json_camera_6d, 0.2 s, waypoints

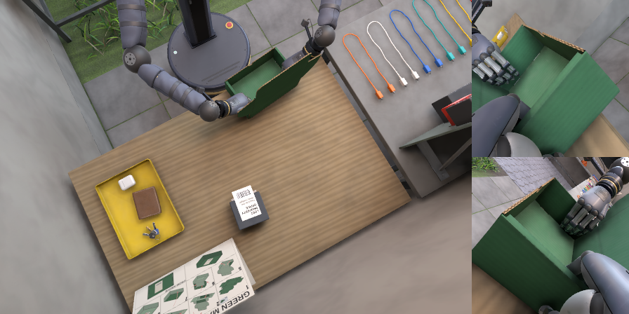R 22 -203 1194, 21 16 96, 79 -61 -7, 4, tips 15 41 122, 20 60 125, 4 60 124, -13 61 121, -28 62 110. L 222 -347 1222, 2 30 95, 91 -40 11, 4, tips 15 -36 125, 19 -55 125, 4 -54 123, -12 -51 121, -27 -53 109. Base. Camera 1174, 0 -15 -99
{"right": {"position": [0.022, -0.203, 1.194], "rotation": [-0.581, -0.773, 0.254, 0.787, -0.613, -0.067], "gripper": 0.004, "thumb": [0.015, 0.041, 0.122], "index": [0.020, 0.060, 0.125], "middle": [0.004, 0.060, 0.124], "ring": [-0.013, 0.061, 0.121], "little": [-0.028, 0.062, 0.110]}, "left": {"position": [0.222, -0.347, 1.222], "rotation": [-0.418, -0.865, 0.279, 0.908, -0.404, 0.107], "gripper": 0.004, "thumb": [0.015, -0.036, 0.125], "index": [0.019, -0.055, 0.125], "middle": [0.004, -0.054, 0.123], "ring": [-0.012, -0.051, 0.121], "little": [-0.027, -0.053, 0.109]}, "base": [0.000, 0.000, 0.000]}

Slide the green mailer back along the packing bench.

{"right": {"position": [0.022, -0.204, 1.188], "rotation": [-0.572, -0.778, 0.258, 0.791, -0.607, -0.075], "gripper": 0.000, "thumb": [0.018, 0.061, 0.113], "index": [0.020, 0.046, 0.119], "middle": [0.004, 0.054, 0.121], "ring": [-0.012, 0.058, 0.120], "little": [-0.027, 0.058, 0.109]}, "left": {"position": [0.221, -0.348, 1.216], "rotation": [-0.417, -0.863, 0.285, 0.909, -0.404, 0.107], "gripper": 0.000, "thumb": [0.018, -0.068, 0.110], "index": [0.020, -0.039, 0.118], "middle": [0.004, -0.050, 0.121], "ring": [-0.011, -0.048, 0.120], "little": [-0.027, -0.053, 0.109]}, "base": [0.000, 0.000, 0.000]}
